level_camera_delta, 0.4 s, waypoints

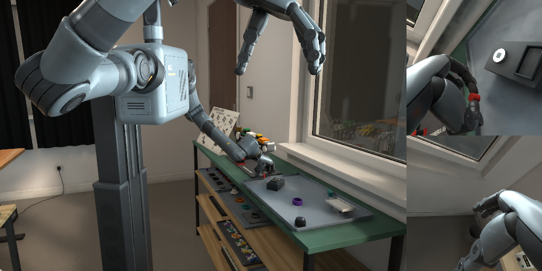R 116 -8 473, 0 100 0, 91 0 -42, 96, tips 17 -13 122, 29 106 123, 6 107 125, -18 107 121. L 276 488 1295, -7 96 27, -89 6 -45, 2, tips 17 -32 107, 25 -57 108, 6 -44 65, -13 -42 58. Base. Camera 515, 0 21 98, 100 2 0

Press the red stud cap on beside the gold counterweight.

R500500500t500500500 L496493494500498500498t501497499i500504499m500500500r500500500 B500500500
